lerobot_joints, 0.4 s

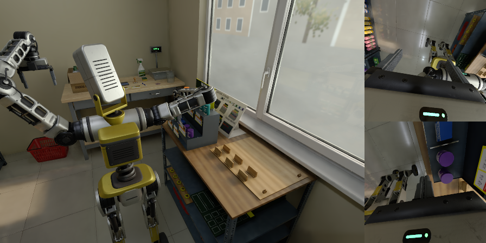R joints 42 117 -49 126 -76 76 17, 254 -441 221, -1 0 -100, -3 -100 0, 0. L joints 8 146 26 85 -29 116 -159, 273 298 583, 0 0 -100, 0 -100 0, 110. Torso joints 464. Base. Camera -869 51 874, 80 -37 -48, -42 -91 0
{"right_j1.pos": 42.0, "right_j2.pos": 117.2, "right_j3.pos": -49.1, "right_j4.pos": 126.4, "right_j5.pos": -76.0, "right_j6.pos": 75.7, "right_j7.pos": 16.7, "right_grip.pos": 0, "left_j1.pos": 7.9, "left_j2.pos": 146.4, "left_j3.pos": 26.4, "left_j4.pos": 85.1, "left_j5.pos": -28.5, "left_j6.pos": 115.9, "left_j7.pos": -159.0, "left_grip.pos": 100, "t1.pos": 464.5, "forward.pos": 0.0, "left.pos": 0.0, "turn_left.pos": 0.0}

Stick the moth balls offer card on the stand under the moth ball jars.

{"right_j1.pos": 42.3, "right_j2.pos": 117.7, "right_j3.pos": -49.4, "right_j4.pos": 126.7, "right_j5.pos": -75.9, "right_j6.pos": 75.4, "right_j7.pos": 16.5, "right_grip.pos": 0, "left_j1.pos": 8.4, "left_j2.pos": 146.3, "left_j3.pos": 26.4, "left_j4.pos": 85.3, "left_j5.pos": -28.5, "left_j6.pos": 116.0, "left_j7.pos": -158.9, "left_grip.pos": 100, "t1.pos": 464.5, "forward.pos": 35.4, "left.pos": 0.0, "turn_left.pos": 0.0}
